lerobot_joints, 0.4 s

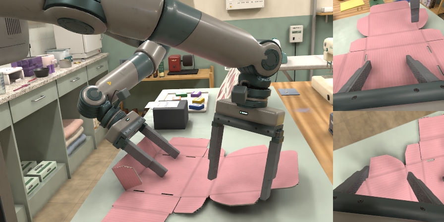R joints 84 6 -118 44 -74 77 -29, 729 -129 48, -15 -13 -98, -90 42 8, 110. L joints 65 15 -119 117 2 -94 116, 543 14 19, 79 -6 -61, -8 -100 0, 100. Torso joints 838. Base. Camera 763 -778 406, -25 92 -29, 97 24 -7
{"right_j1.pos": 83.9, "right_j2.pos": 6.0, "right_j3.pos": -118.0, "right_j4.pos": 44.3, "right_j5.pos": -73.9, "right_j6.pos": 77.1, "right_j7.pos": -28.8, "right_grip.pos": 86, "left_j1.pos": 64.9, "left_j2.pos": 15.5, "left_j3.pos": -119.4, "left_j4.pos": 116.8, "left_j5.pos": 2.1, "left_j6.pos": -94.2, "left_j7.pos": 116.0, "left_grip.pos": 78, "t1.pos": 838.3, "forward.pos": 0.0, "left.pos": 0.0, "turn_left.pos": 0.0}

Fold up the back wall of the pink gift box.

{"right_j1.pos": 90.4, "right_j2.pos": 13.8, "right_j3.pos": -117.3, "right_j4.pos": 60.6, "right_j5.pos": -73.9, "right_j6.pos": 75.5, "right_j7.pos": -38.8, "right_grip.pos": 85, "left_j1.pos": 64.5, "left_j2.pos": 15.9, "left_j3.pos": -119.4, "left_j4.pos": 115.6, "left_j5.pos": 3.3, "left_j6.pos": -91.8, "left_j7.pos": 116.0, "left_grip.pos": 78, "t1.pos": 838.8, "forward.pos": -0.1, "left.pos": 0.1, "turn_left.pos": 0.0}
